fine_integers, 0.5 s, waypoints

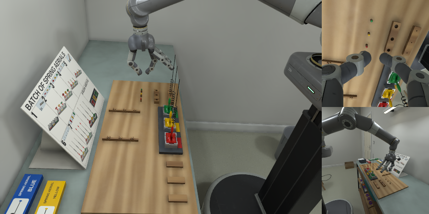R 658 -314 164, -10 0 -99, -99 -11 10, 14, tips 0 -20 176, 30 125 157, 0 17 178, -30 125 157. Base. Camera 709 673 708, -12 -79 -60, -99 9 8
65805,-31358,16403,22839,-20507,-1206,1365,0,-1950,17600,3034,12489,15661,0,1745,17815,-3034,12479,15679,0,0,0

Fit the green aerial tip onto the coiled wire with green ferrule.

66193,-35761,7472,21110,-22304,-1111,1387,0,-1939,17591,3034,12411,15661,0,1772,17798,-3034,12468,15643,-4,0,4
